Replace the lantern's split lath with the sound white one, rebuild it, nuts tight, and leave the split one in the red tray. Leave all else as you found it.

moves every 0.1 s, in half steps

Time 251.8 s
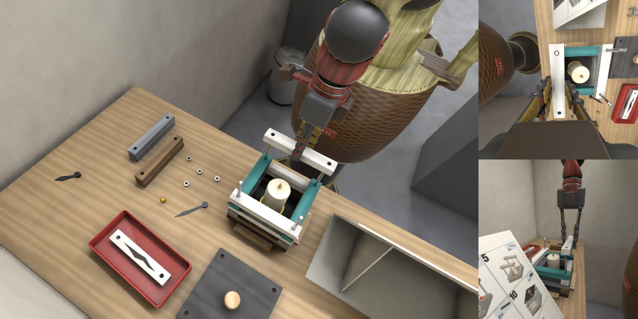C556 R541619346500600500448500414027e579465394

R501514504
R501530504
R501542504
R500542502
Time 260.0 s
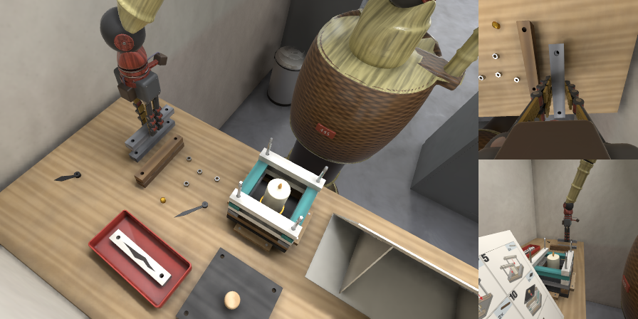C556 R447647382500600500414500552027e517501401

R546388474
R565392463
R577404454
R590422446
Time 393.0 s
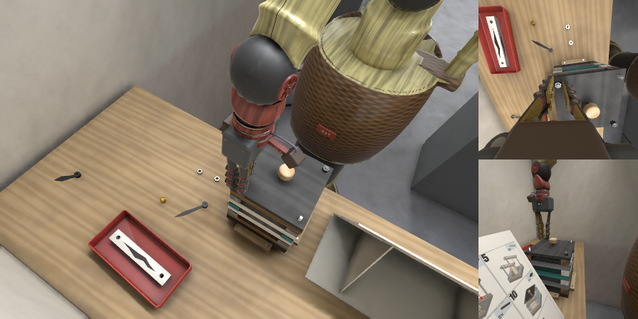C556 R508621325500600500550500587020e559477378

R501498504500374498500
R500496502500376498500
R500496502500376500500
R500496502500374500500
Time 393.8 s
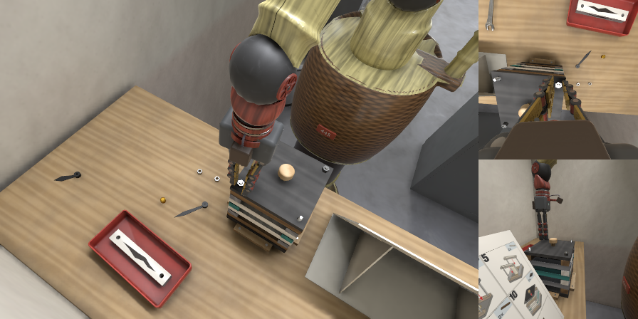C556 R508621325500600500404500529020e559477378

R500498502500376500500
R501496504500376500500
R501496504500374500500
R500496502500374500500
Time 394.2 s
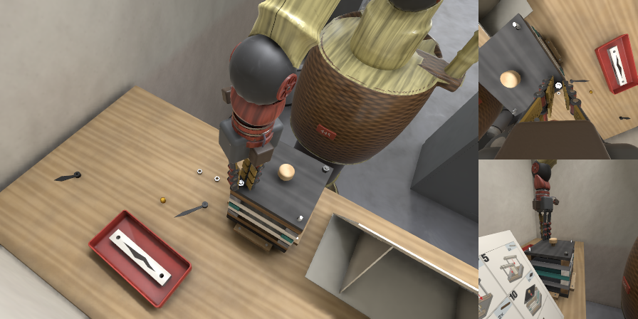C556 R508621325500600500417500444020e559477378

R500498502500374500500
R500498502500378500489
R500498502500392498500
R502496502500412498500
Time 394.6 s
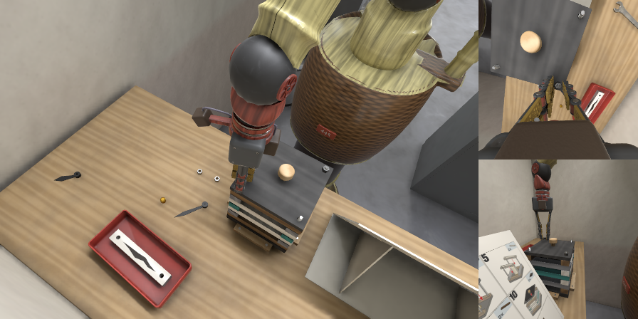C556 R508621325500600500488500401019e558477378

R500496502500446500500
hold
hold
hold
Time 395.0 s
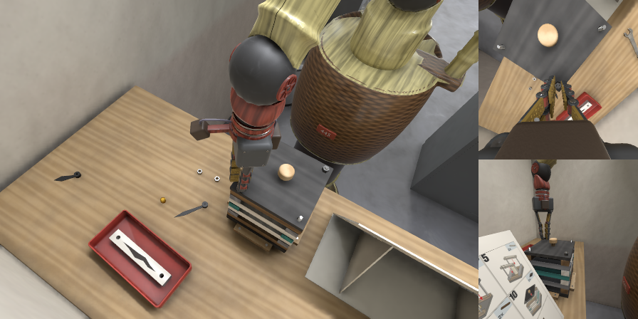C556 R508621325500600500512500401012e559477378

R501498504500500500495
hold
hold
R501498504500550500504
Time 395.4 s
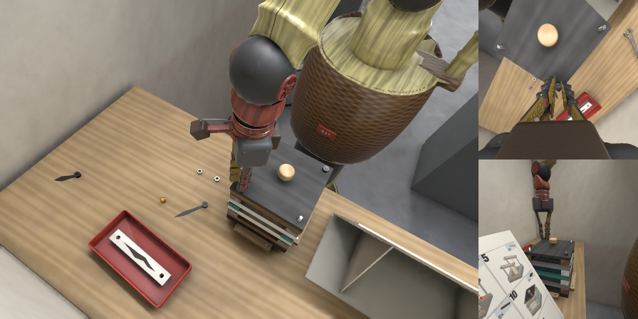C556 R508621325500600500509500400012e559477378

R501498504500598500500
R501498504500620500500
R501498504500620500500
R501498504500622500500
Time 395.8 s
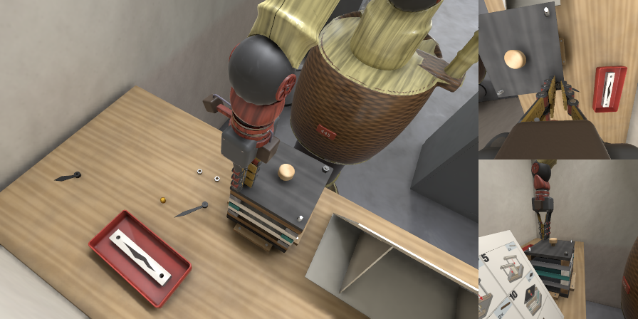C556 R508621325500600500432500427012e559477378

R501498504500622500500
R503498504500622500500
R503498504500622500500
R503498504500622500500
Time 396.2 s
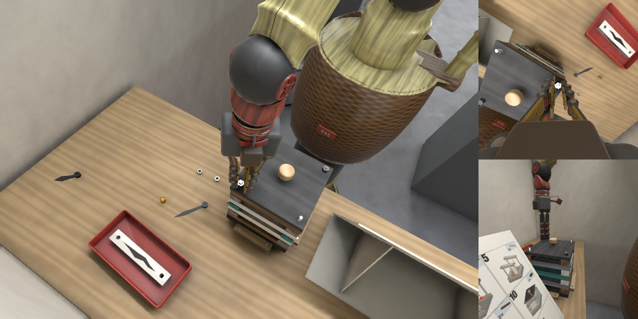C556 R508621325500600499400500506012e559477378

R503498504500622500500
R503498504500622500500
R503498504500622500500
R503498504500622500500
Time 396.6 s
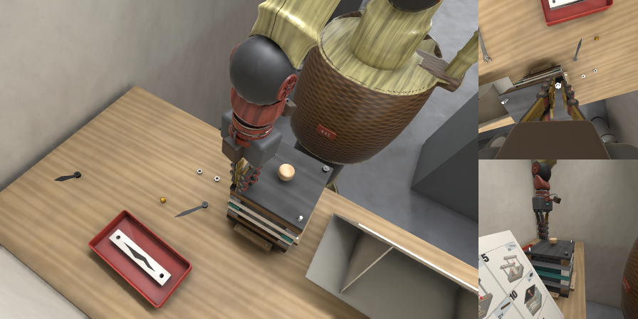C556 R508621325499600500440500580012e559477378

R503498504500622500500
R503498504500622500500
R502498502500622500500
R502498502500622500500
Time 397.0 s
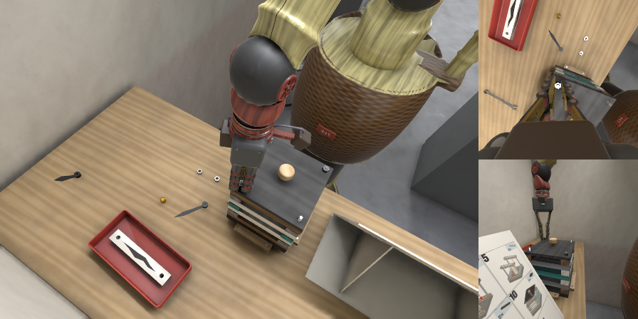C556 R508622325500600500523500597012e559477378

R502498502500622500500
R502498502498622500500
R500498502498622500500
R500498502500622500500
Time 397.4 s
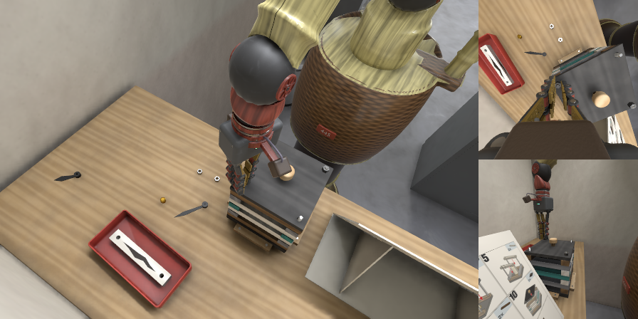C556 R508622325500600500589500545012e559477378

R500498502500622500500
R500498502500622502500
R501498504500614502510
R501498504500574500507
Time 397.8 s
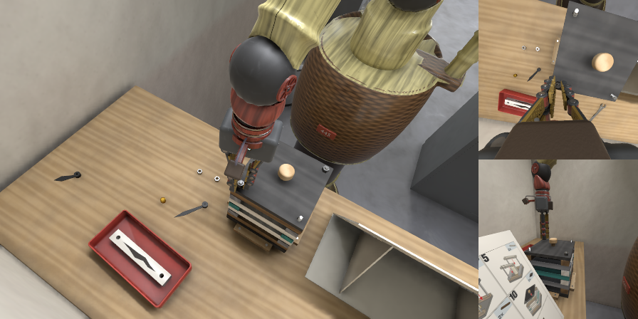C556 R508622325500600500594500465012e559477378

R501498504500530500500
hold
hold
hold
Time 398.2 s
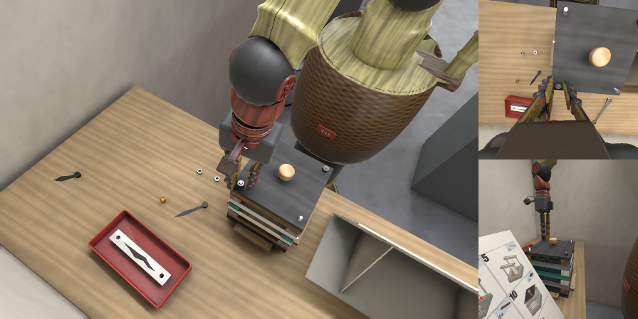C556 R508622325500600500592500460020e558477378

hold
R500496502
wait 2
R500496502500450500500
R500496502500400500500
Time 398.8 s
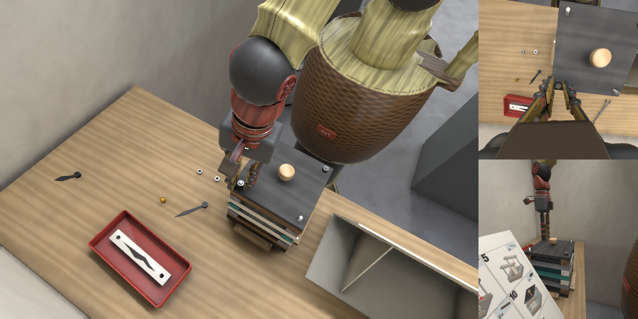C556 R508622325500600500596500471019e559477378

R500496502500376500500
R500498502500376498500
R500498502500374498500
R501498504500374500500
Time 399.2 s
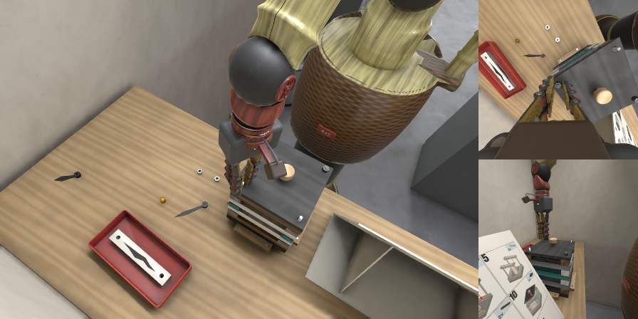C556 R508622325500600500583500556019e558477378

R501496504500374500500
R503496504500374498500
R500496502500374498500
R500498502500376500500
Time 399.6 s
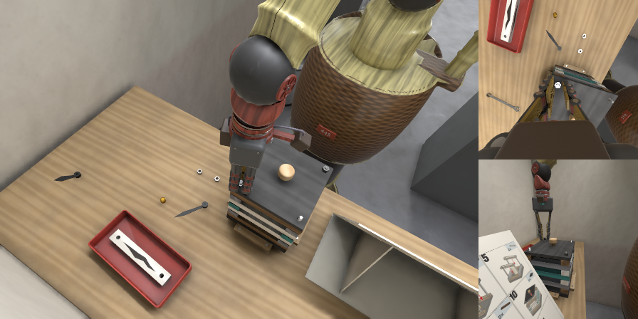C556 R509622325500600500507500600019e558477378

R500498502500376500500
R500498502500374500500
R500496502500374498500
R500496502500374498500
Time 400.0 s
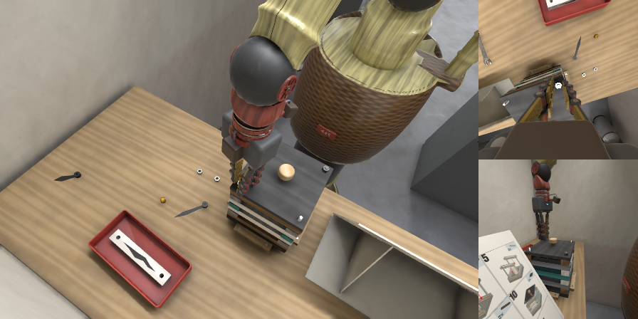C556 R508622325500600500427500568019e558477378

R500496502500374500500
R501498504500374500500
R503498504500376500500
R500498502500376500500
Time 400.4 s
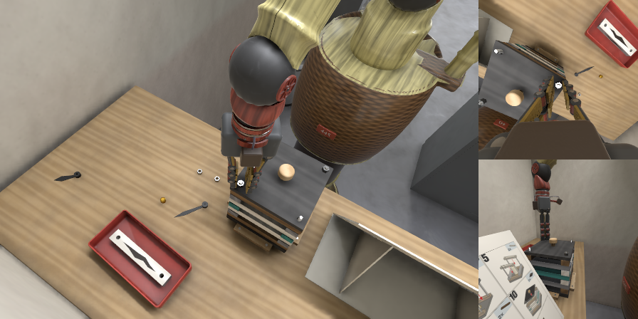C556 R508622325500600500401500485019e558477378

R500496502500374500500
R500496502500374498500
R501496504500374498500
R500498502500378500481
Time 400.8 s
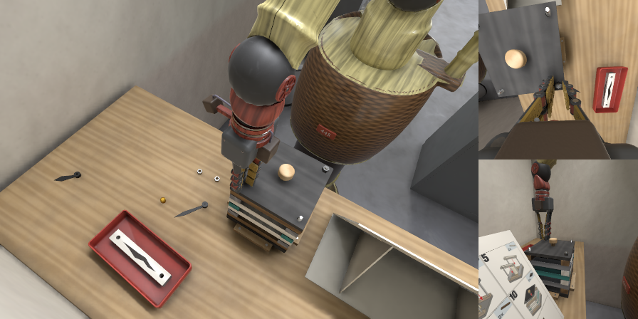C556 R508622325500600500450500413019e558477378

R500498502498392500500
R502498502500410500500
R501496504500446500500
hold
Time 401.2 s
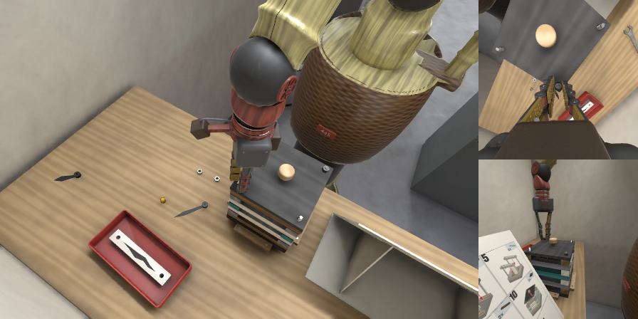C556 R508622325500600500511500401014e559477378

hold
hold
hold
hold
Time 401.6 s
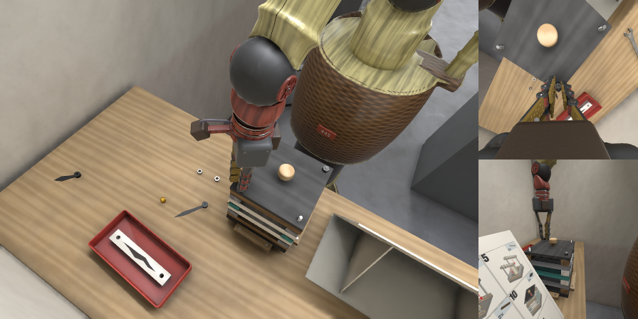C556 R508622325500600500512500401012e559477378

R501496504500542500500
R501496504500586500500
R501496504500608500500
R501496504500608500500
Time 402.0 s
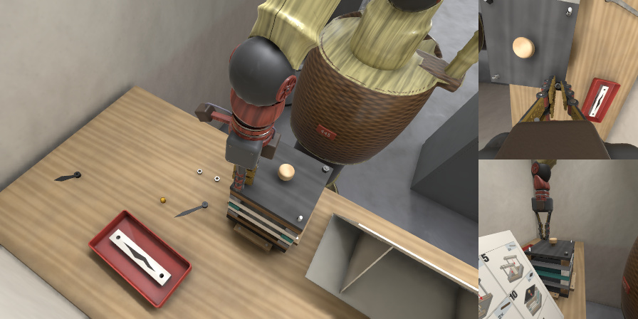C556 R508622325500600500456500410012e559477378

R501496504500608500500
R501496504500610500500
R503496504500610500500
R503496504500610500500
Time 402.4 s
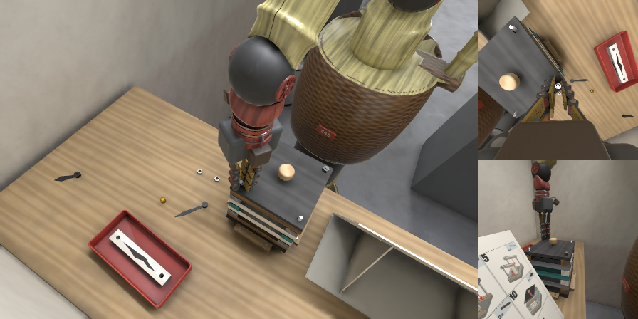C556 R508622325500600500406500466012e558477378

R503496504500608500500
R503496504500608500500
R503496504500610500500
R503496504500610500500
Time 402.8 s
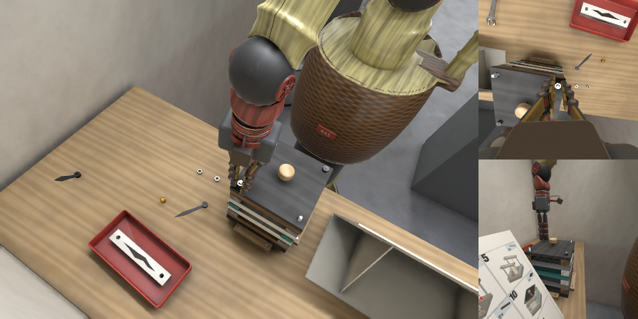C556 R508622325500600500409500542012e559477378

R505496503500610500500
R505496503500608500500
R505496503500608500500
R505496503500606498500
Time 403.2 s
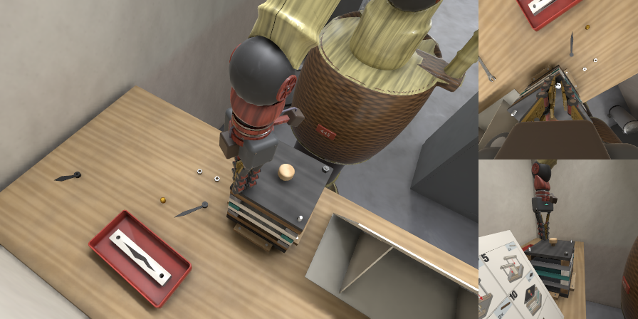C556 R508622325499600500464500593012e559477378

R504496501500590498500
R504496501500572500500
R504496501500564500500
R502496502500562500500
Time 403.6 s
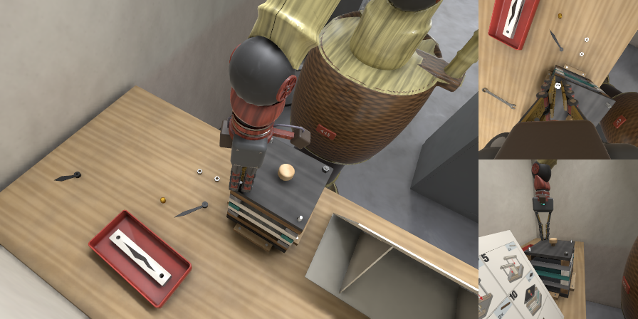C556 R508622325500600500515500599012e559477378

R502496502500562500500
R502496502500560500500
R502496502498560500500
R502496502498560500500
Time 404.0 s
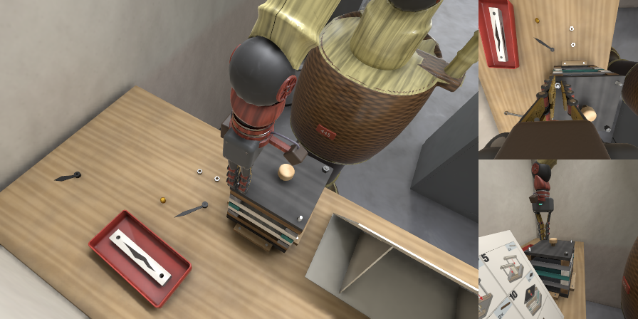C556 R508622325500600500555500584012e559477378

R500496502500560500500
R500496502500558500500
R500496502500544500500
R500496502498530500500
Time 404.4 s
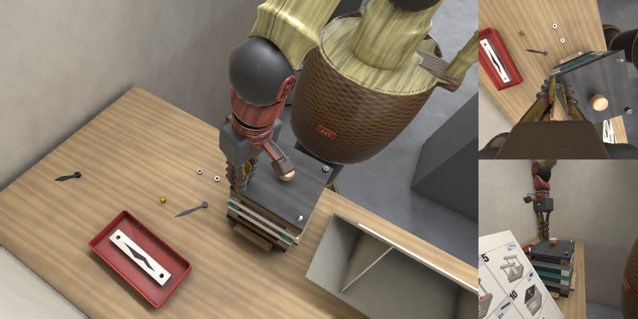C556 R508622325500600500581500559012e558477378

R500496502500522500500
R500496502500520500500
R500498502500520500500
R500498502498520500500
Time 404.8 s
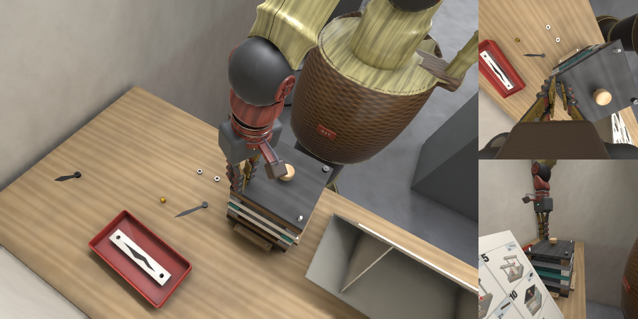C556 R508622325500600500588500547012e558477378

R500498502500520500500
R500498502500520502500
R500498502500520502500
R500496502498520500500
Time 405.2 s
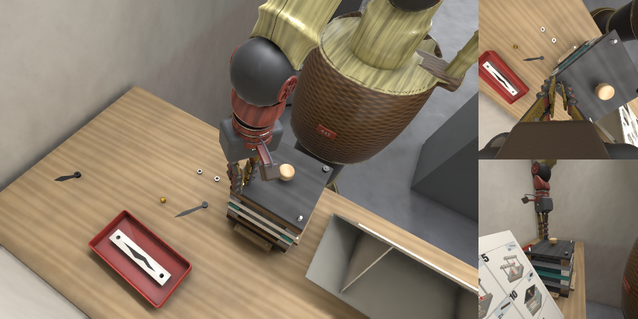C556 R508622325500600500594500534012e559477378

R500496502500520500500
R500496502500520500500
R500496502500520500500
R500496502498520500500
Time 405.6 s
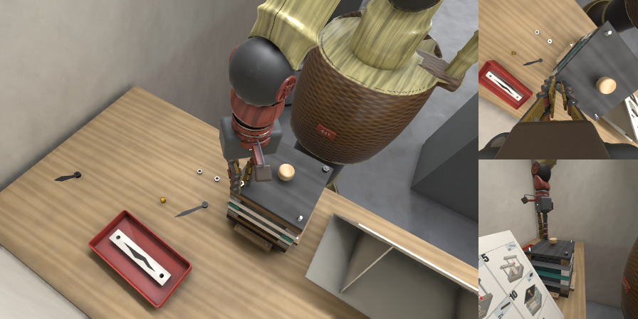C556 R508622325500600500598500520012e558477378

R500496502500520500500
R500496502500520500500
R500496502500520500500
R500496502498524500500
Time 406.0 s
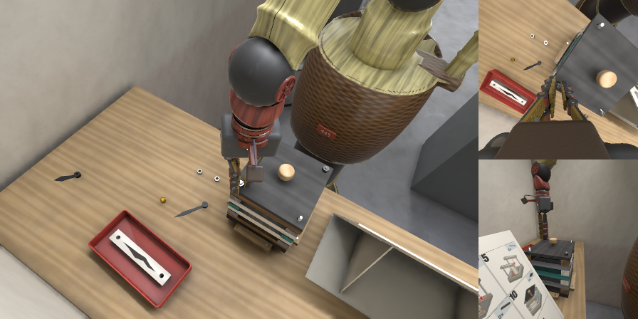C556 R508622325500600500600500506011e558477378

R500496502500538500500
R500496502500548500500
R500498502500500500500
hold
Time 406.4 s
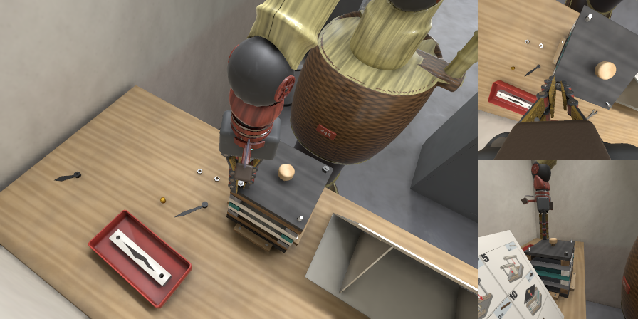C556 R508622325500600500600500495011e558477378

hold
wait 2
R500498502500502500500
R500498502500514500500
R500498502500528502500
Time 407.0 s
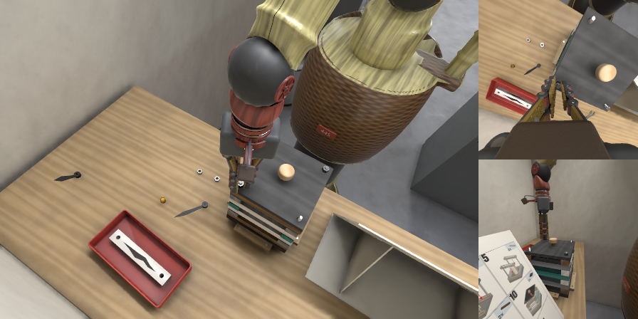C556 R508622325501600500600499492011e558477378

R500498502498534502500
R500496502498532500500
R500496502500528500500
R500496502500522500500
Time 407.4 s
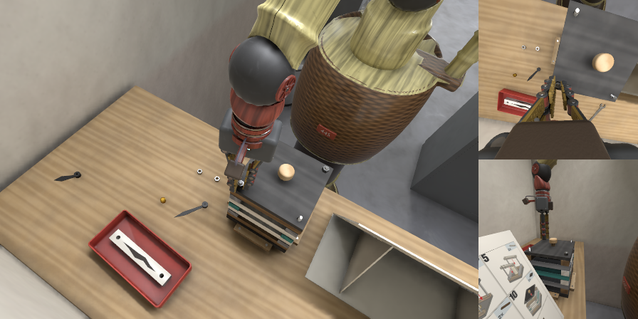C556 R508622325500600500596500471012e558477378

R501498504500514500500
hold
hold
R501498504500502500510
R501498504500502500508
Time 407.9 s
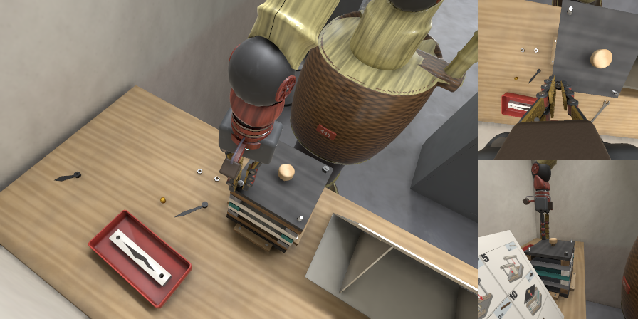C556 R508622325500600500594500466012e558477378

hold
hold
R501498504500500500500
hold
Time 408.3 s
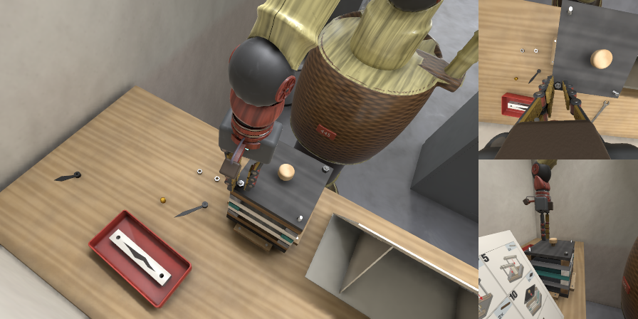C556 R508622325500600500594500466020e558477378

hold
hold
R500496500500450500500
R500496502500400500500
R500496502500376500500
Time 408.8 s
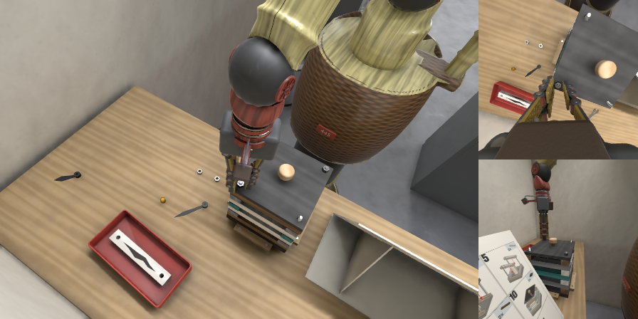C556 R508622325500600500600500499020e558477378

R501496504500380500480
R500496502500408500500
R500498502500442500500
R500498502500472500500
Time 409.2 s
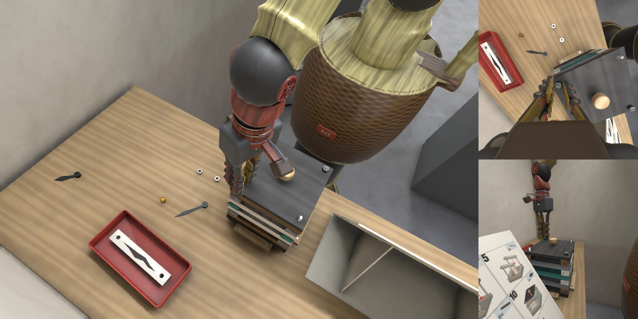C556 R508622325500600500580500560019e558477378

hold
R500496502
hold
hold
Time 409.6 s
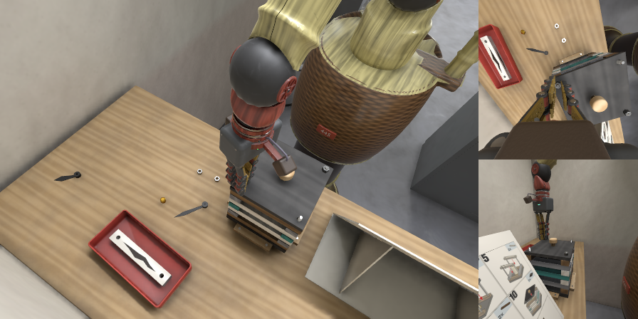C556 R508622325500600500577500564012e558477378

hold
R500496502500510500500
R500496502498520500500
R500496502498526500500
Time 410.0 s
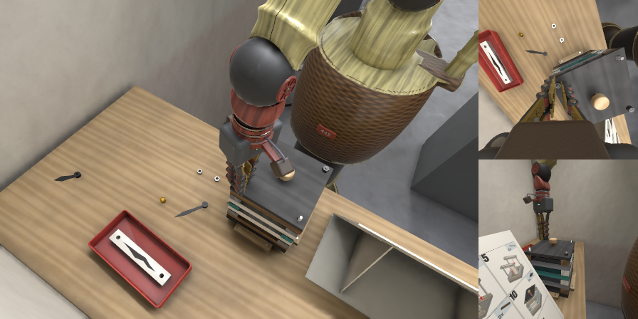C556 R508622325500600500582500557012e558477378

R500496502500524500500
R500496502500520500500
R500496502500516500500
hold
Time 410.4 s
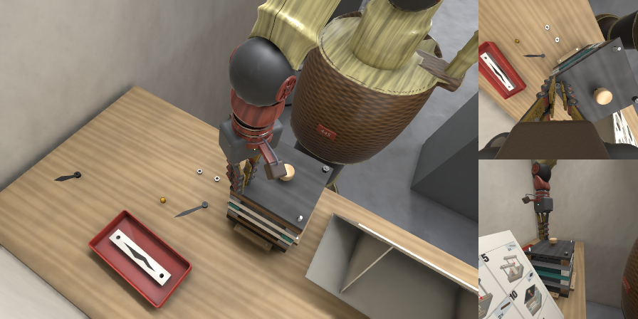C556 R509622325500600500589500545012e558477378

R500496502500504500500
hold
hold
R500496502498500500515
hold
